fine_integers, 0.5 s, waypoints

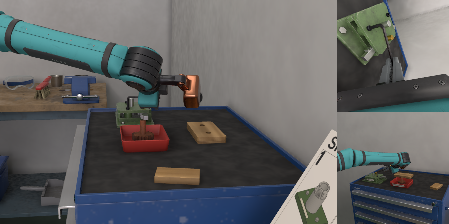R 762 -158 1042, 34 81 -48, 19 44 88, 4. Camera 493 -1310 1277, 25 94 -23, 97 -25 1
76175,-15820,104180,5004,24927,14766,399

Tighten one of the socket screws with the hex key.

73243,-19099,104110,10941,20872,12312,0
